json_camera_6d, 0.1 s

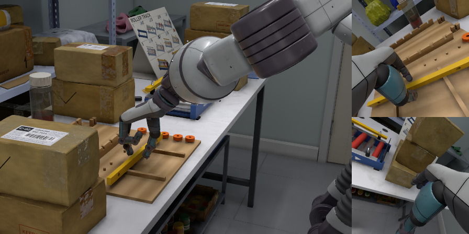R 433 -260 2068, -3 94 34, -80 -23 55, 119, tips 21 -14 152, 30 130 154, 6 130 155. L -104 93 1400, -6 94 35, 96 15 -22, 13, tips 21 -34 153, 23 -82 155, 9 -54 93. Base. Camera 617, 3 -94 -34
{"right": {"position": [0.433, -0.260, 2.068], "rotation": [-0.597, 0.260, -0.758, -0.801, -0.228, 0.553], "gripper": 0.119, "thumb": [0.021, -0.014, 0.152], "index": [0.030, 0.130, 0.154], "middle": [0.006, 0.130, 0.155]}, "left": {"position": [-0.104, 0.093, 1.400], "rotation": [0.259, -0.323, 0.911, 0.964, 0.147, -0.222], "gripper": 0.013, "thumb": [0.021, -0.034, 0.153], "index": [0.023, -0.082, 0.155], "middle": [0.009, -0.054, 0.093]}, "base": [0.000, 0.000, 0.000]}

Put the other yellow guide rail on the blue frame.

{"right": {"position": [0.434, -0.260, 2.068], "rotation": [-0.597, 0.260, -0.758, -0.801, -0.228, 0.553], "gripper": 0.119, "thumb": [0.021, -0.014, 0.152], "index": [0.030, 0.130, 0.154], "middle": [0.006, 0.130, 0.155]}, "left": {"position": [-0.103, 0.097, 1.401], "rotation": [0.262, -0.325, 0.909, 0.963, 0.151, -0.224], "gripper": 0.013, "thumb": [0.021, -0.035, 0.153], "index": [0.023, -0.081, 0.155], "middle": [0.009, -0.054, 0.093]}, "base": [0.000, 0.000, 0.000]}
